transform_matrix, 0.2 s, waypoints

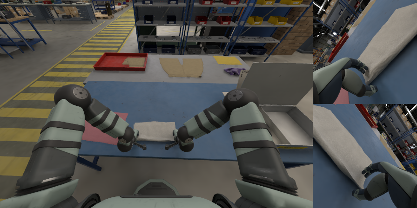R 409 -123 24, 0 0 -100, 100 0 0, 45, tips 13 10 105, 20 68 105, 5 68 105, -8 33 55. L 409 131 25, 1 1 -100, -100 0 -1, 45, tips 13 -10 104, 20 -68 105, 5 -68 105, -8 -33 56. Base. Head 0 49. Camera 134 0 684, 66 0 -75, 0 -100 0
right matrix: -0.002 1.000 0.003 0.409 1.000 0.002 0.002 -0.123 0.002 0.003 -1.000 0.024; gripper: 0.045; thumb: 0.013 0.010 0.105; index: 0.020 0.068 0.105; middle: 0.005 0.068 0.105; ring: -0.008 0.033 0.055
left matrix: 0.001 -1.000 0.008 0.409 -1.000 -0.001 0.005 0.131 -0.005 -0.008 -1.000 0.025; gripper: 0.045; thumb: 0.013 -0.010 0.104; index: 0.020 -0.068 0.105; middle: 0.005 -0.068 0.105; ring: -0.008 -0.033 0.056
base: 0.000 0.000 0.000
head: 0.001 0.849

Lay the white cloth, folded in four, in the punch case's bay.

right matrix: -0.011 1.000 0.004 0.401 1.000 0.011 0.002 -0.122 0.002 0.004 -1.000 0.027; gripper: 0.046; thumb: 0.013 0.010 0.104; index: 0.021 0.068 0.105; middle: 0.005 0.069 0.105; ring: -0.008 0.034 0.055
left matrix: 0.001 -1.000 0.007 0.401 -1.000 -0.001 0.010 0.130 -0.010 -0.007 -1.000 0.029; index: 0.020 -0.068 0.106
